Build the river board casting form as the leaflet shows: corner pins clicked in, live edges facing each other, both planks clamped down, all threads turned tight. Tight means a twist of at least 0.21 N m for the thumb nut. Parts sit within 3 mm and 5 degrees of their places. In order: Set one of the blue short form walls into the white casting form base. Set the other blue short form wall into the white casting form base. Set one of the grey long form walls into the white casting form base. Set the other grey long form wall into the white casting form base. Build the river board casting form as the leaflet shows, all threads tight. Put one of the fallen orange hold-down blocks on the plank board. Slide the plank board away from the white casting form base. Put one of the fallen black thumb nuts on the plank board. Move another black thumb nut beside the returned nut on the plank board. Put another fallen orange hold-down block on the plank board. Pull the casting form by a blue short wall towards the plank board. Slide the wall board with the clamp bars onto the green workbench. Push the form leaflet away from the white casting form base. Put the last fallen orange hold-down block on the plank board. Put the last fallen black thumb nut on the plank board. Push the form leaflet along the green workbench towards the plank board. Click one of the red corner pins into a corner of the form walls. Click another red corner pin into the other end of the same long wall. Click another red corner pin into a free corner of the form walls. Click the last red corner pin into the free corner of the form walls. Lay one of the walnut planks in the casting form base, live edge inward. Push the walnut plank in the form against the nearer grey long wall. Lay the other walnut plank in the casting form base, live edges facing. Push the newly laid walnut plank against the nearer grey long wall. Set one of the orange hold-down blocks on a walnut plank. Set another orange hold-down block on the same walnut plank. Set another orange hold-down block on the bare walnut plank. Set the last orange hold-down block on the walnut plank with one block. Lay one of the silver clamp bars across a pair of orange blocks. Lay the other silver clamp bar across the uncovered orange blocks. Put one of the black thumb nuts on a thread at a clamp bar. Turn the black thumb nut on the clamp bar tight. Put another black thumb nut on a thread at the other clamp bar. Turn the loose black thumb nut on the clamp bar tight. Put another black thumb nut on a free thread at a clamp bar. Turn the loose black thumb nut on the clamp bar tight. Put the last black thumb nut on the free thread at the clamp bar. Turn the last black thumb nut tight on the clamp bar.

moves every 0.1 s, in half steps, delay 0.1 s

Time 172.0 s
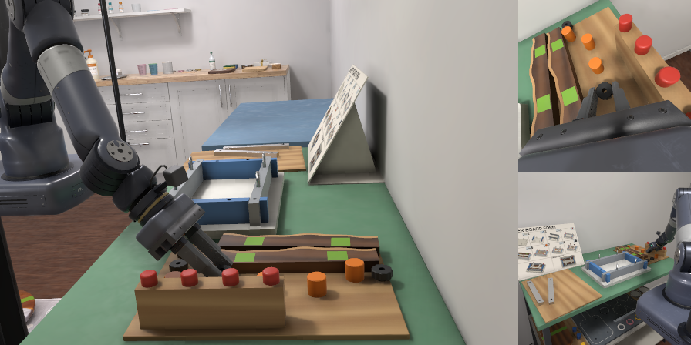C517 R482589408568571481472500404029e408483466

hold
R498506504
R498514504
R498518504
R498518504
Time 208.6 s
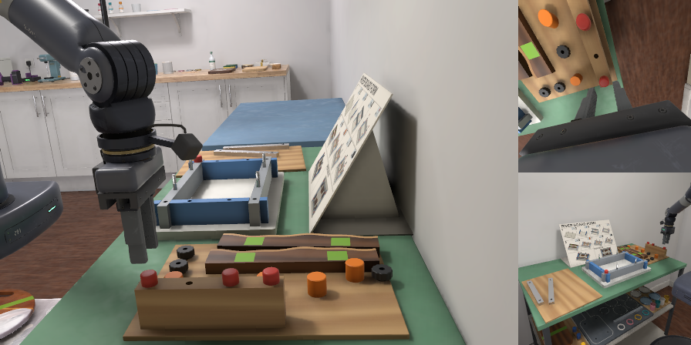C517 R459570390500600500489500401033e403462431

R500500500
hold
hold
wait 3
R498500504
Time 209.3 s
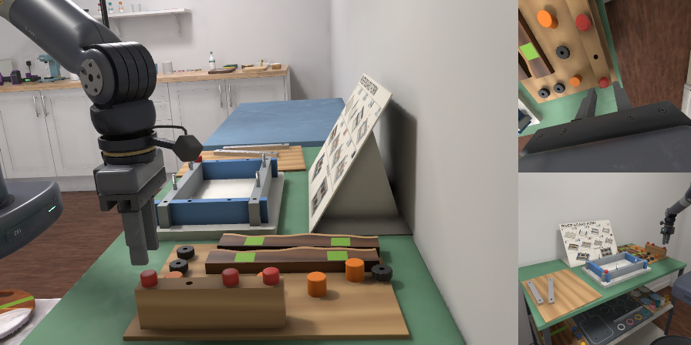C517 R459570390500600500489500401033e403462431

hold
hold
hold
R497508501
R497518501
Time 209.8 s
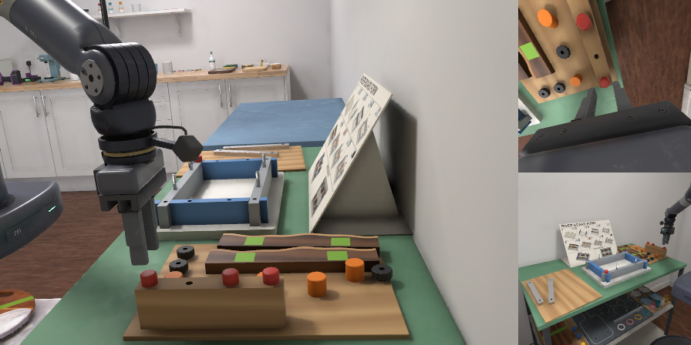C517 R459571390500600500489500401033e403462431

R497530501
R497536501
R497530501
R499520502
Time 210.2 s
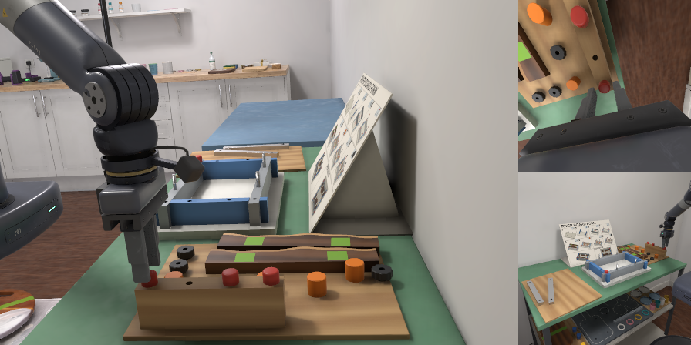C517 R458578390500600500489500401033e405464429

R499512502
hold
R498500499
hold
hold
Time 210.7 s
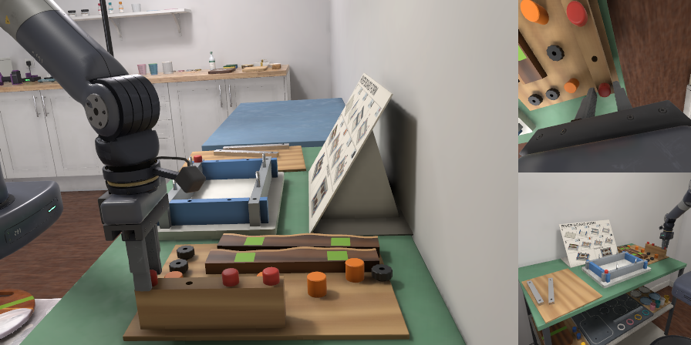C517 R458580390500600500489500401033e406466428

hold
R499498502500500500467
hold
hold
hold
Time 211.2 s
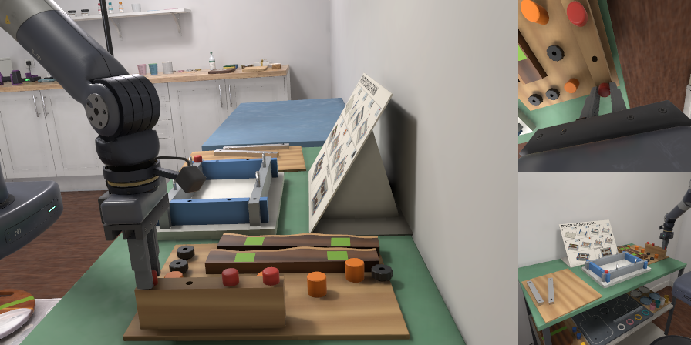C517 R458580390500600500489500401021e406466428

hold
hold
R498492499
R498478499
R499454502
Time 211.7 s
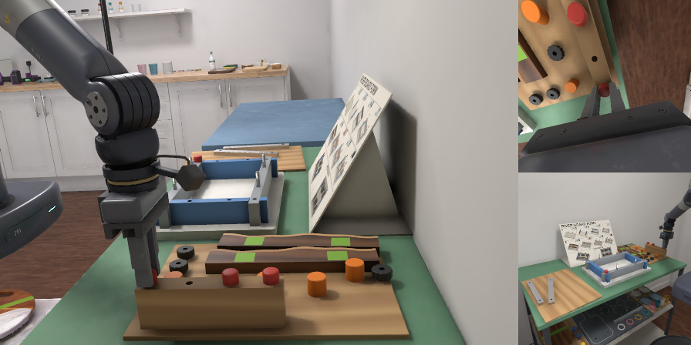C517 R458579390500600500489500401019e406466429

R499424502
R498414504
R496422507
R495440527
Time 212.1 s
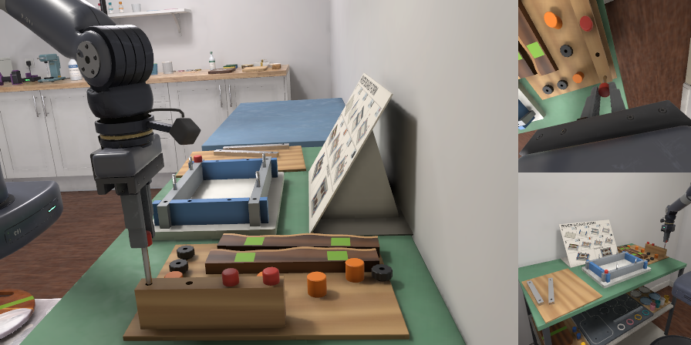C517 R458563391500600500489500401019e401460432

R493460557
R490476585
R489490600
R486500610
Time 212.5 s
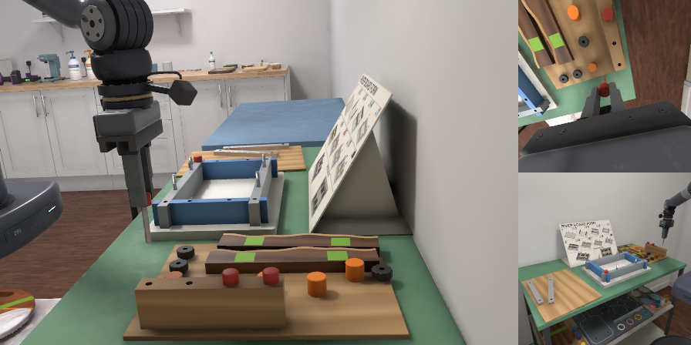C517 R457556405500600500489500401019e395453441

R486502610
R487502611
R488502609
R487502611
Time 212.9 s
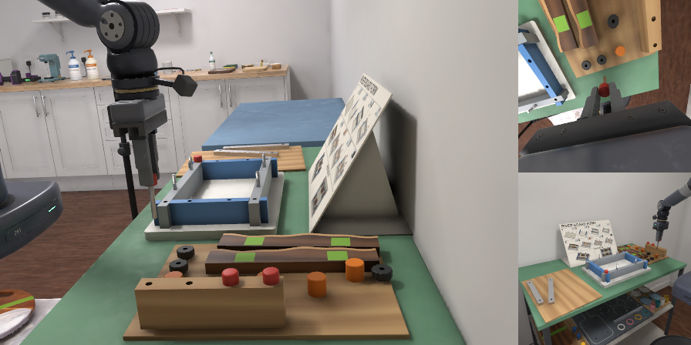C517 R454556429500600499489499401019e390448452

R487502608
R486502610
R486504610
R488510602
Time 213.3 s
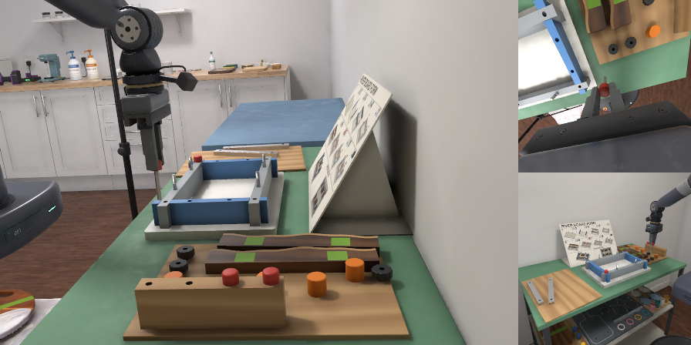C517 R451557453500600499489499401019e386445461

R491520590
R493526566
R495528536
R498520512
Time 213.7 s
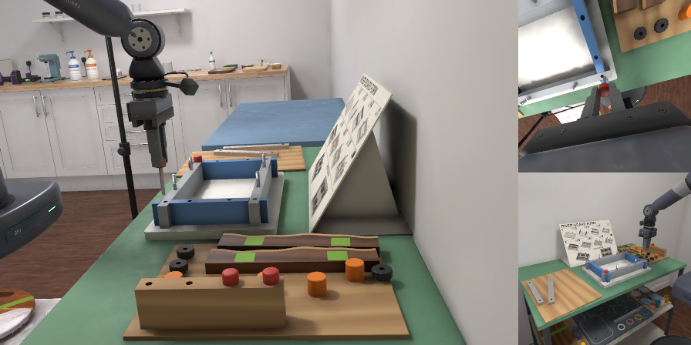C517 R449561471500600499489499401019e386445467

R500510504
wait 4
R499500497
hold
R499500497
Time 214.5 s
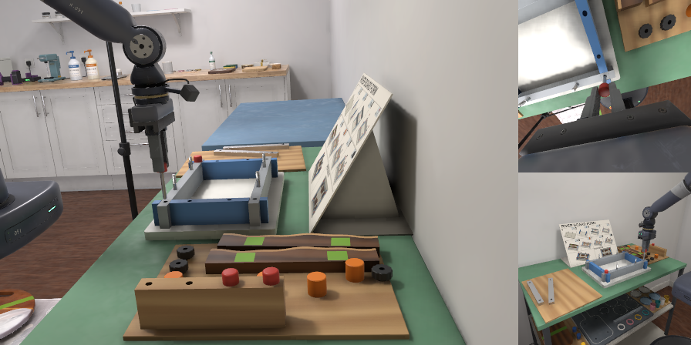C517 R449564472500600500489500401019e388446468

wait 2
R498502499
R498506499499500497500
R498510499
R498512499
